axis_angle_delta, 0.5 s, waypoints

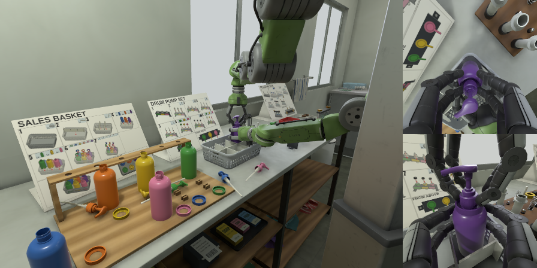R 614 70 938, 97 9 -24, 9 -100 0, 47, tips 19 -31 146, 18 31 146, -18 34 146, -18 -35 146. L 632 66 986, 1 0 -100, -32 -95 0, 22, tips 18 19 147, 18 -19 147, -18 -18 146, -18 20 147. Base. Camera -374 493 1276, 92 -22 -31, -23 -97 0

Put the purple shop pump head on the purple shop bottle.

right position: -0.1 -0.1 -0.1; rotation: -0.08 -0.90 0.43 0.1; gripper: 3.1; thumb: -0.1 2.2 -0.6; index: 0.0 -3.0 -1.0; middle: 0.0 -3.5 -1.2; ring: 0.0 3.4 -1.1
left position: -0.2 -0.6 -0.1; rotation: -0.01 -0.01 -1.00 18.9; gripper: 2.2; thumb: 0.0 0.0 0.0; index: 0.0 0.0 0.0; middle: 0.0 1.6 -0.6; ring: 0.0 -1.6 -0.6
base: 0.0 0.0 0.0
